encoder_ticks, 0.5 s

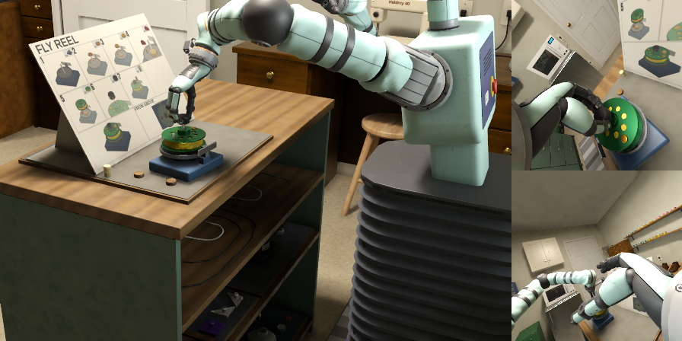R joints 43 43 4 133 -95 56 -139, 383 -83 332, -33 93 -14, 85 36 40, 81, tips 13 -10 103, 18 89 104, 3 90 105. L joints 118 70 -106 102 124 -121 173, 536 319 131, 0 0 -100, -17 -99 0, 21, tips 13 -22 104, 20 -56 105, 5 -56 106. Torso joints 188. Camera -154 1488 601, 37 -84 -40, -91 -42 3
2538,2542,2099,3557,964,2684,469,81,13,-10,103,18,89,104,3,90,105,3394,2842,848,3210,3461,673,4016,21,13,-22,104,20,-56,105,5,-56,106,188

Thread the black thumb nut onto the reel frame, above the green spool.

2538,2542,2098,3557,964,2684,469,81,13,-10,103,18,89,104,3,90,105,3378,2839,847,3216,3443,688,4020,6,14,-38,100,19,-49,103,4,-47,103,188
